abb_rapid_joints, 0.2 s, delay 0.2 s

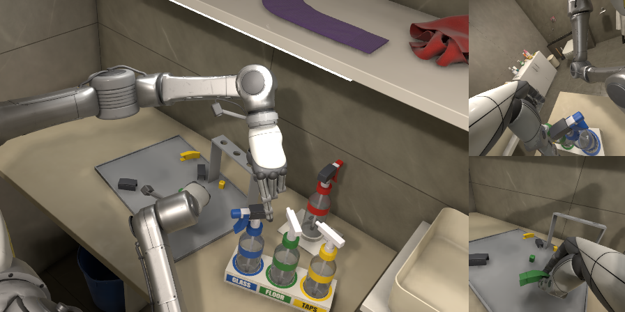R joints 33 13 -50 112 11 -72 63, 578 105 65, 4 44 -90, 96 24 16, 1, tips 16 37 134, 18 60 135, 7 48 68, -11 47 60. L joints 83 20 -52 60 -72 82 114, 609 -128 276, 8 -8 -99, 46 89 -4, 73, tips 9 10 133, 17 -112 134, 6 -47 80, -11 -43 71. Torso joints 714. Base. Camera 29 -606 976, 55 55 -63, 76 -65 10
T_ROB_R: MoveAbsJ [32.6,13.1,-49.9,112.1,11.0,-71.8,62.6], vmax, fine, tool0;
T_ROB_R: g_MoveTo 0.6;
T_ROB_R: Set_thumb [16.4,37.4,134.1];
T_ROB_R: Set_index [17.6,60.0,135.4];
T_ROB_R: Set_middle [7.0,48.5,68.2];
T_ROB_R: Set_ring [-10.9,46.6,60.0];
T_ROB_L: MoveAbsJ [83.0,20.5,-52.3,59.6,-72.5,81.9,113.6], vmax, fine, tool0;
T_ROB_L: g_MoveTo 73.1;
T_ROB_L: Set_thumb [8.8,9.8,133.1];
T_ROB_L: Set_index [16.6,-112.0,134.0];
T_ROB_L: Set_middle [6.5,-47.1,80.5];
T_ROB_L: Set_ring [-10.7,-43.2,71.2];
Set_torso [713.6];
Set_base [0.0,0.0,0.0];

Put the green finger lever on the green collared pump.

T_ROB_R: MoveAbsJ [41.8,17.8,-56.6,117.8,9.2,-73.0,51.0], vmax, fine, tool0;
T_ROB_R: g_MoveTo 0.5;
T_ROB_R: Set_thumb [17.4,48.5,130.2];
T_ROB_R: Set_index [19.1,50.0,131.7];
T_ROB_R: Set_middle [7.0,48.4,68.0];
T_ROB_R: Set_ring [-10.9,46.0,60.2];
T_ROB_L: g_MoveTo 72.6;
T_ROB_L: Set_thumb [8.4,9.3,133.2];
T_ROB_L: Set_index [16.7,-111.9,134.3];
T_ROB_L: Set_middle [6.3,-46.6,80.8];
T_ROB_L: Set_ring [-10.8,-43.2,71.3];
Set_base [-0.1,0.0,0.0];
